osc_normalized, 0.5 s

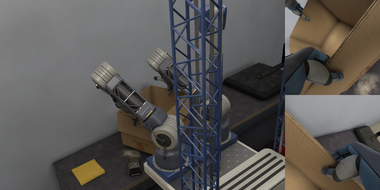R 761 -310 221, 5 16 -99, 38 -92 -13, 10, tips 13 26 104, 18 48 105, 4 49 105, -10 48 102. L 640 45 220, 0 15 -99, -37 92 14, 7, tips 13 -26 105, 18 -45 106, 3 -46 105, -11 -45 102. Camera -673 760 1242, 75 -45 -49, -56 -82 -11

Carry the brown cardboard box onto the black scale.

[-0.001, 0.001, 0.002, 0.000, 0.000, 0.000, 0.07, -0.009, -0.190, 0.029, 0.005, 0.163, 0.018, -0.001, 0.130, 0.011, -0.002, 0.129, 0.006, 0.001, 0.000, -0.003, 0.000, 0.000, 0.000, 0.18, -0.010, 0.200, 0.026, 0.009, -0.183, 0.014, -0.001, -0.114, 0.005, -0.005, -0.124, 0.010]
